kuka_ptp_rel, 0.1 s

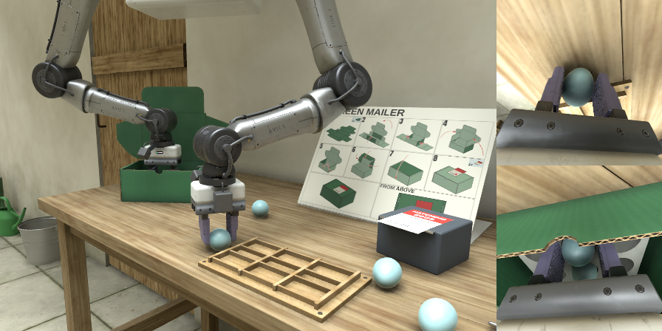R joints -9 36 -92 110 -10 -74 -94, -34 -125 52, 1 0 -100, 13 -99 0, 46. L joints 1 23 -50 94 16 -77 80, 279 136 29, 0 0 -100, -53 85 0, 41. Torso joints 602. Base. Camera 938 347 291, -96 -22 -18, -22 97 0

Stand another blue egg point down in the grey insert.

R: PTP_REL {A1 -0.08, A2 0.35, A3 -0.05, A4 1.23, A5 -0.08, A6 -0.89, A7 -0.10}
R: GRIP(58.5)
L: PTP_REL {A1 -0.08, A2 0.29, A3 0.20, A4 1.51, A5 0.11, A6 -1.22, A7 0.21}
L: GRIP(37.2)
